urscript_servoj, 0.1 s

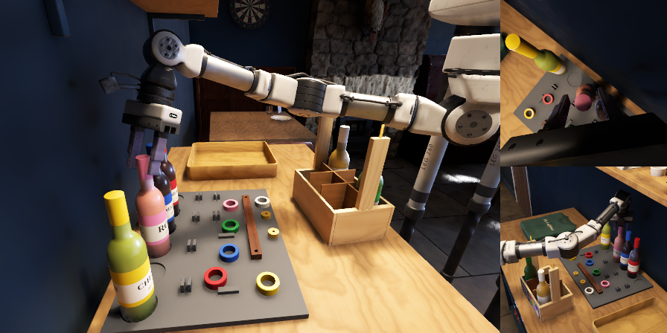R joints 32 92 -70 54 89 -88 -27, 953 -13 225, 25 28 -93, 75 -66 0, 52. Torso joints 683. Base. Camera 830 476 427, -17 -90 -40, -98 18 2
servoj([0.5603, 1.6084, -1.2155, 0.9400, 1.5592, -1.5372, -0.4650])
rq_move(134)
set_torso([0.683])
set_base([0.000, 0.000, 0.0000])

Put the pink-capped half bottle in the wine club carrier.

servoj([0.5641, 1.6043, -1.2154, 0.9465, 1.5567, -1.5353, -0.4636])
set_base([0.000, 0.000, -0.0002])
